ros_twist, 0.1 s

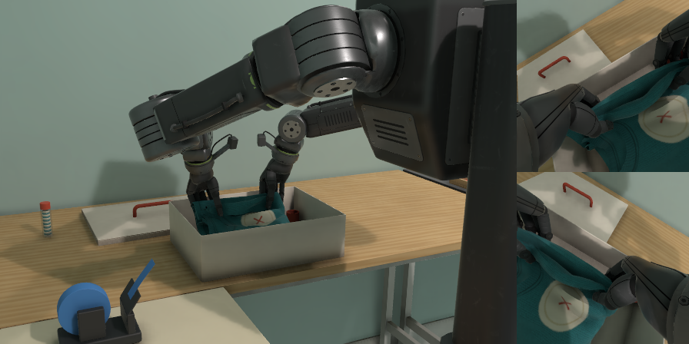R 587 57 87, -38 26 -89, 92 0 -40, 4, tips 14 31 104, 17 48 105, 4 47 105, -11 43 103, -23 43 92. L 586 183 86, -38 -26 -89, -92 0 40, 5, tips 13 -30 105, 18 -48 105, 3 -47 104, -11 -43 103, -23 -43 92. Base. Camera -554 582 492, 89 -39 -25, -40 -92 0

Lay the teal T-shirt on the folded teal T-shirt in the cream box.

right_twist: {linear: {x: 0.013, y: 0.004, z: -0.035}, angular: {x: 0.03, y: 0.11, z: 0.01}}
right_gripper: {position: 0.000}
right_thumb: {thumb_x: 0.000, thumb_y: 0.000, thumb_z: 0.000}
right_index: {index_x: 0.000, index_y: 0.000, index_z: 0.000}
right_middle: {middle_x: 0.000, middle_y: 0.000, middle_z: 0.000}
right_ring: {ring_x: 0.000, ring_y: 0.000, ring_z: 0.000}
right_little: {little_x: 0.000, little_y: 0.000, little_z: 0.000}
left_twist: {linear: {x: 0.014, y: -0.002, z: -0.036}, angular: {x: -0.01, y: 0.06, z: 0.00}}
left_gripper: {position: 0.000}
left_thumb: {thumb_x: 0.000, thumb_y: 0.000, thumb_z: 0.000}
left_index: {index_x: 0.000, index_y: 0.000, index_z: 0.000}
left_middle: {middle_x: 0.000, middle_y: 0.000, middle_z: 0.000}
left_ring: {ring_x: 0.000, ring_y: 0.000, ring_z: 0.000}
left_little: {little_x: 0.000, little_y: 0.000, little_z: 0.000}
cmd_vel: {linear: {x: 0.000, y: 0.000}, angular: {z: 0.00}}
